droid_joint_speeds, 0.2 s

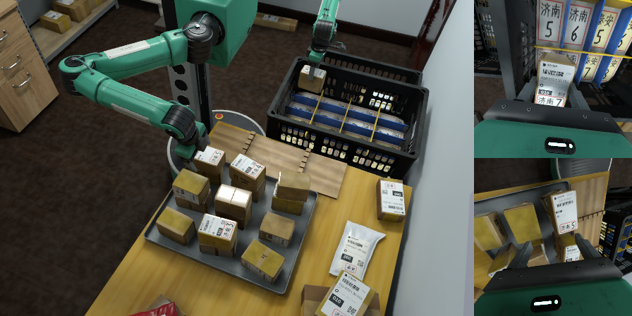R joints 81 127 -79 122 -68 87 -3, 233 -580 975, 9 26 -96, 3 96 27, 89. L joints 73 40 -87 125 77 -88 80, 432 114 836, -2 -6 -100, -6 -100 6, 63. Torso joints 573. Base. Camera 628 -1222 1916, -24 57 -79, 92 38 0

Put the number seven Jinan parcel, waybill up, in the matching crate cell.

[-0.12, 0.22, -0.16, 0.08, -0.76, -0.08, -0.11, 0.19, -0.08, -0.04, -0.20, 0.01, -0.30, -0.14, 0.29, 0.46, -0.004, 0.000, 0.000, 0.00]
